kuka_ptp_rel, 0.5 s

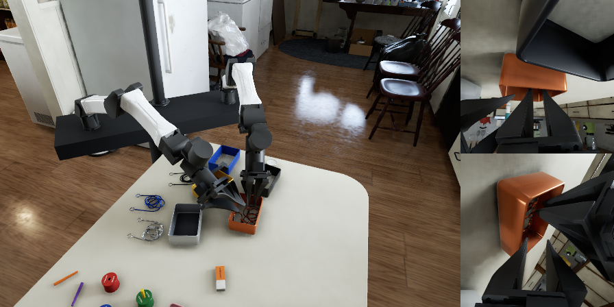R joints 27 72 44 4 91 70, 685 63 56, 78 38 -50, 26 52 81, 28. L joints 15 63 49 25 83 0, 673 111 38, 63 -29 -72, 34 94 -9, 14. Camera 1220 -210 679, -74 33 -59, 40 92 2

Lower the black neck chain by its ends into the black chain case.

R: PTP_REL {A1 -2.87, A2 -16.89, A3 14.80, A4 9.26, A5 -4.76, A6 -27.05}
L: PTP_REL {A1 3.90, A2 -8.67, A3 1.63, A4 10.04, A5 -0.86, A6 -12.51}
L: GRIP(28.4)
